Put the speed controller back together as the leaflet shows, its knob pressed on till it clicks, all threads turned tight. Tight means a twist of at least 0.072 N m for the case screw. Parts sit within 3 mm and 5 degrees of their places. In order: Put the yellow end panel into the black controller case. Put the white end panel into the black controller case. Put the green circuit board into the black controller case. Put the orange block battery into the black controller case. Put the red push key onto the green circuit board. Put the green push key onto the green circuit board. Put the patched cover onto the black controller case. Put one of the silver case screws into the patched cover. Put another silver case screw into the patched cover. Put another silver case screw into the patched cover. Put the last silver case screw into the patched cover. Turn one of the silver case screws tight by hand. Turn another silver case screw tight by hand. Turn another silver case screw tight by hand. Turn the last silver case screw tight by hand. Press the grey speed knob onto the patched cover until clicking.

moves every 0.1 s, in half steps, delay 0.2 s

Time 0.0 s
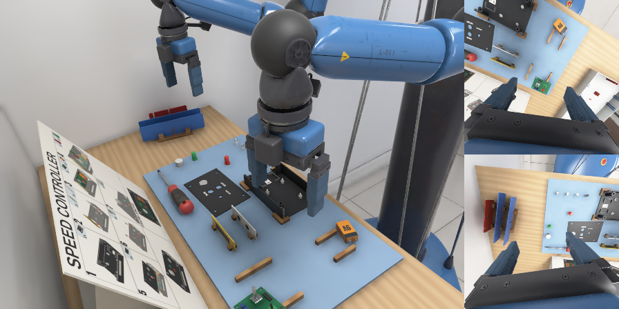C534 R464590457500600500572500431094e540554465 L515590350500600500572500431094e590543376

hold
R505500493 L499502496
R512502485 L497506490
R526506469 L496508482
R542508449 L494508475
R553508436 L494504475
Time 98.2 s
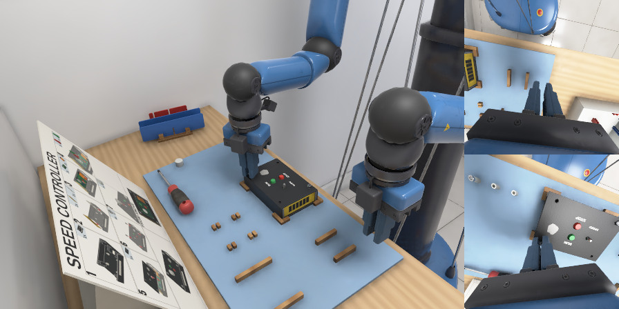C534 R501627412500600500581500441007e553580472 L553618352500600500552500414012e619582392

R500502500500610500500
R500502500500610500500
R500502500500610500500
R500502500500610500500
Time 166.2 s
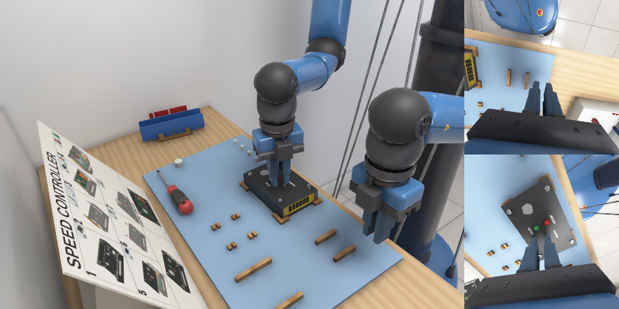C534 R517623398500600500595500531014e554580467 L553618352500600500552500414012e619582392

R499500481499416502500
R499500481499416502500
R500500479500416500500
R500498479500416500500
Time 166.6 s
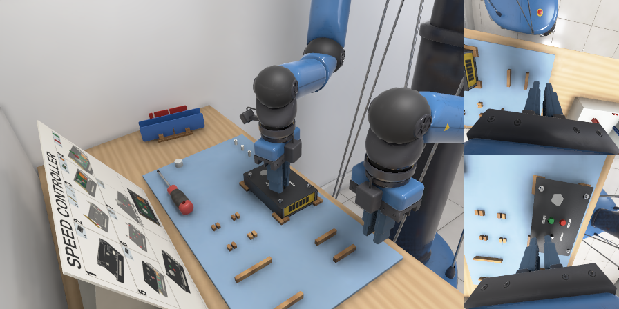C534 R517623394500600500564500577014e553579463 L553618352500600500552500414012e619582392

R499498481500418500500
R500500484500426500500
R499504488500438500500
R499510493500448500500
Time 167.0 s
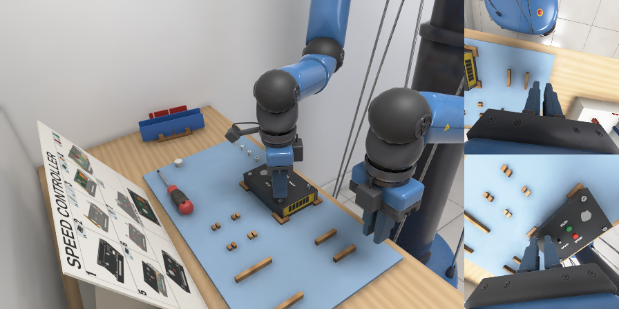C534 R516623389500600500497500600014e551578459 L553618352500600500552500414012e619582392

R501516498500456500500
R500516500498464499500
R500512500498474499500
R500506500500484500500
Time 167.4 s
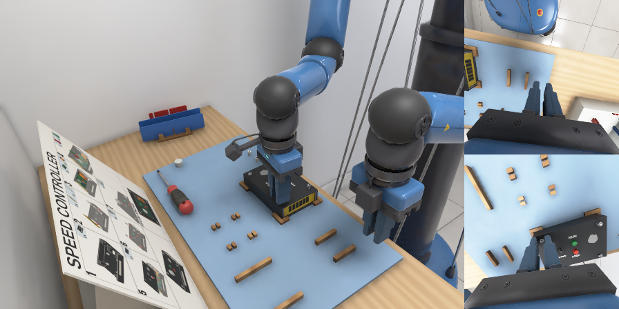C534 R516625387500600501460500591014e551577458 L553618352500600500552500414012e619582392

R502502501
hold
R500500500
hold
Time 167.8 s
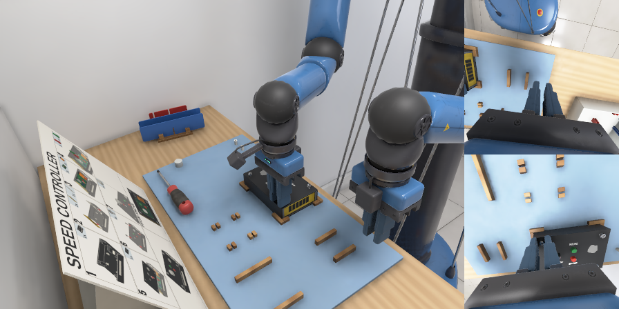C534 R516627387501600500444500583014e551577458 L553618352500600500552500414012e619582392

R500500500500500500491
hold
hold
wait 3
R500500500500516500500
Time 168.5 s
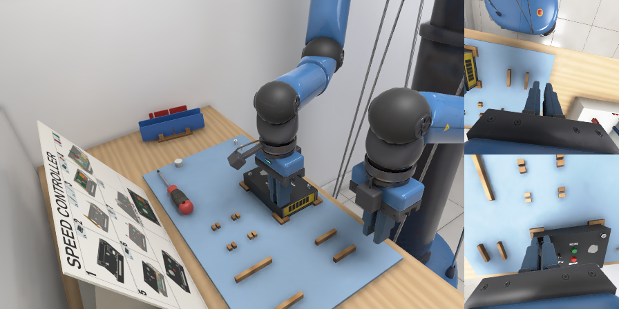C534 R516627387500600500444500583008e551577458 L553618352500600500552500414012e619582392

R500500500500542500497
R500500500500570500500
R500500500500592500500
R500500500500604500500
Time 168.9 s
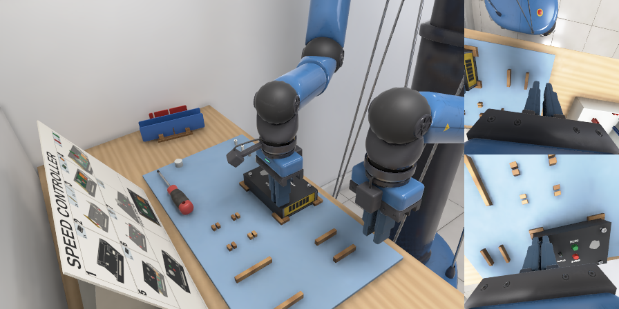C534 R516627387500600500457500590007e551577458 L553618352500600500552500414012e619582392

R500500500500608500500
R500500500500608500500
R500500500502608501500
R500500500502608501500
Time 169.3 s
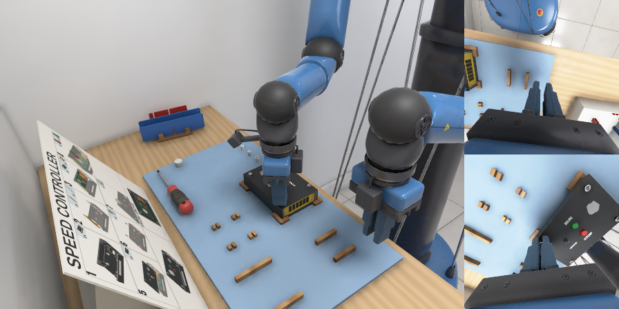C534 R516627387501600500531500595007e551577459 L553618352500600500552500414012e619582392

R500500500500608500500
R500500500500608500500
R500500500500608500500
R500500500500610500500
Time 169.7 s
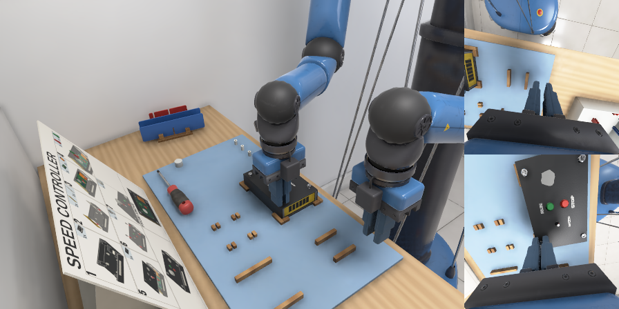C534 R516627387500600500591500541007e551577459 L553618352500600500552500414012e619582392

R498500499500608500500
R498500499500608500500
R500500500500608500500
R500500500500608500500
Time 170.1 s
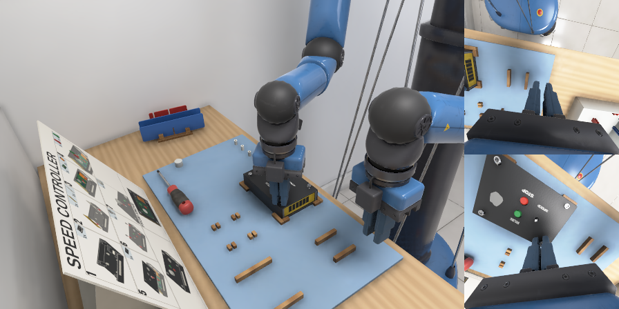C534 R516627387500600500592500460007e551577458 L553618352500600500552500414012e619582392

R500500500500608500500
R500500500500608500500
R500500500500610500500
R500500500500608500500
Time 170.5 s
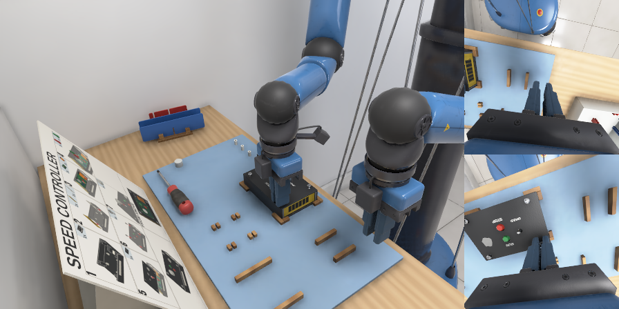C534 R516627387500600500542500409007e551577458 L553618352500600500552500414012e619582392

R500500500502608501500
R500500500502608501500
R500500500500608500500
R500500500500608500500
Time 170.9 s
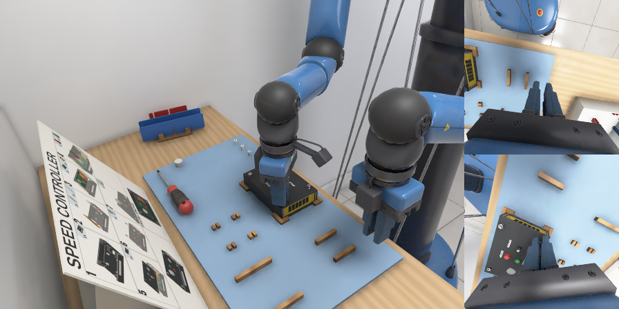C534 R516627387500600500452500412007e551577458 L553618352500600500552500414012e619582392

R500500500500608500500
R499500502500598500500
R500500500500582500500
R502500501500556500500
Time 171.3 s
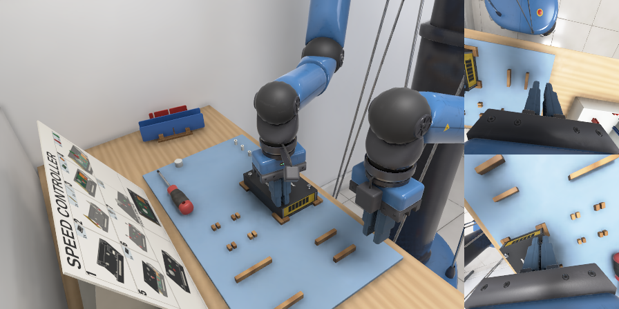C534 R516627387500600500403500476007e551577458 L553618352500600500552500414012e619582392

R502500501500524500500
hold
hold
R500500500500500500508
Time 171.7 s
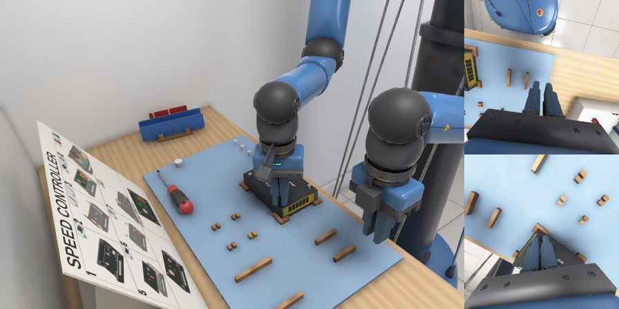C534 R516627387500600500402500519007e551577458 L553618352500600500552500414012e619582392

hold
hold
hold
R500500500500494500500
R500500500500470500500
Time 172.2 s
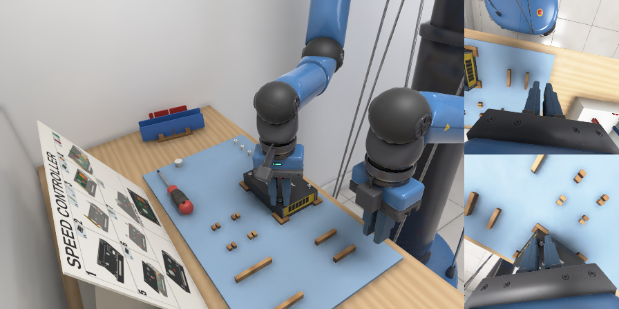C534 R516627387500600500402500519015e551577458 L553618352500600500552500414012e619582392

R500500500500444500500
R500498500500418500500
R500498500500400500500
R500500500500394500500
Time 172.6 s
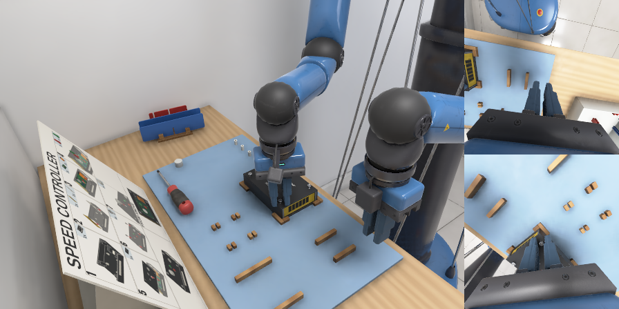C534 R516628387500600500401500489015e551577458 L553618352500600500552500414012e619582392

R500500500500392500500
R500500500498392499500
R502500501498392499500
R501500503500392500500
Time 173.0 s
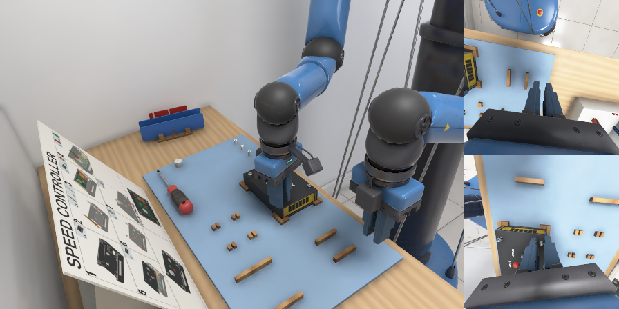C534 R516627387500600501432500427015e551577458 L553618352500600500552500414012e619582392

R500498500500392500500
R500498500500392500500
R500500500500392500500
R500500500500392500500
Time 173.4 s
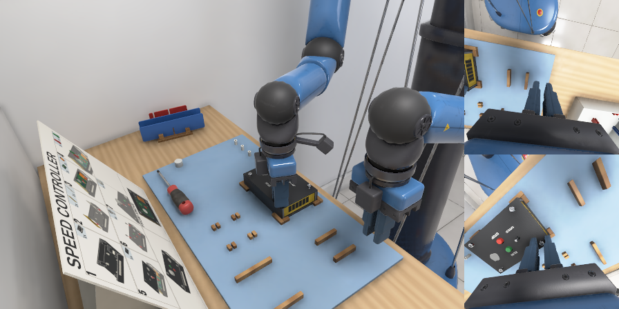C534 R516627387500600500519500402015e551577458 L553618352500600500552500414012e619582392

R500500500500392500500
R500500500500392500500
R500500500500390500500
R500498500500392500500
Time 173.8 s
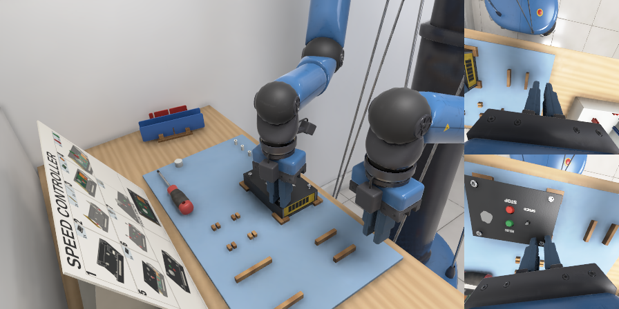C534 R516628387500600500585500447015e551577458 L553618352500600500552500414012e619582392

R500498500500392500500
R500500500500392500500
R500500500500392500500
R500500500500392500500
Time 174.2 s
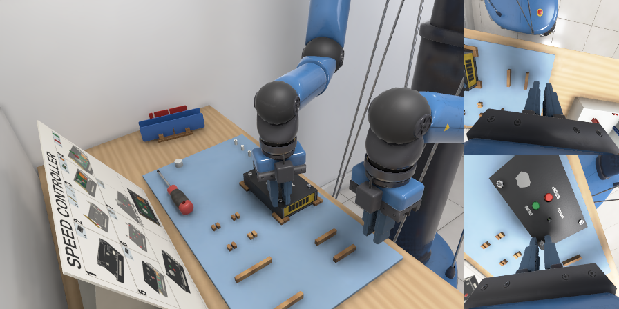C534 R516627387500600500596500528015e551577458 L553618352500600500552500414012e619582392

R502500501500392500500
R502500501500392500500
R500498500498392499500
R500498500498392499500
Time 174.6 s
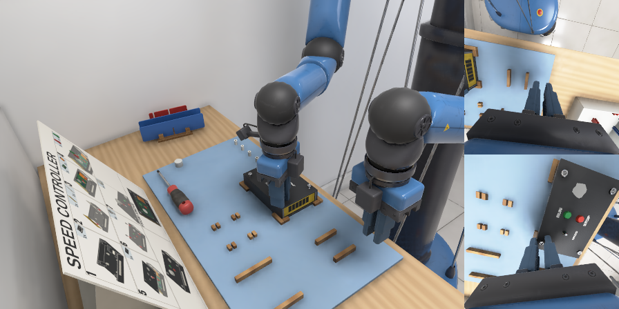C534 R516628387500600500554500584015e551577458 L553618352500600500552500414012e619582392

R500500500500394500500
R500500500500408500500
R500500500500430500500
R500500500500462500500
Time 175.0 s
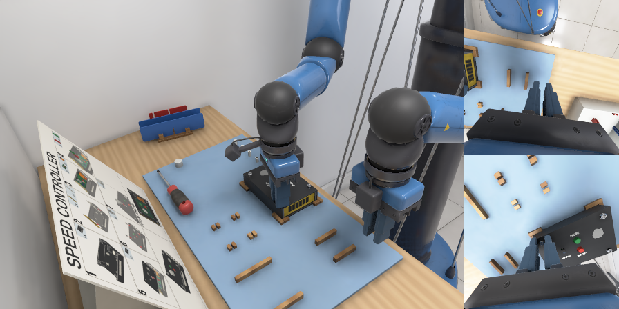C534 R516627387500600500474500597015e551577458 L553618352500600500552500414012e619582392

R500500500500488500500
hold
hold
R500498500500500500491
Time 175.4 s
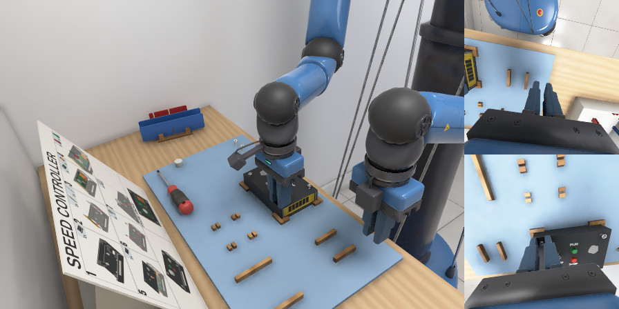C534 R516627387500600500444500583015e551577458 L553618352500600500552500414012e619582392

hold
hold
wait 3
R502500501500516500500
R502500501500544500497
